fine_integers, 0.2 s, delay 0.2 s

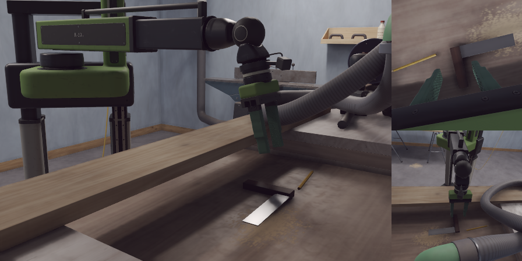R 619 547 117, 18 19 -96, 71 -70 0, 60. Camera 1450 250 346, -96 14 -22, 15 99 0
61890,54748,11662,-27831,-11657,-3725,5999

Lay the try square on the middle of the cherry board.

61892,54769,8462,-27845,-11665,-3682,5999
